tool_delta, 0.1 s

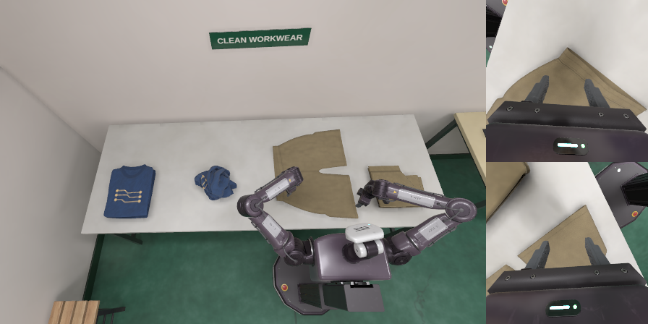R 607 1423 437, 0 100 0, -51 0 -86, 65. L 184 1416 505, 0 100 0, -53 0 85, 65. Base. Camera 1554, -4 90 44, 100 4 0

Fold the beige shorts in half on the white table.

R502513522500499484495 L499495523500500516495 B500500500
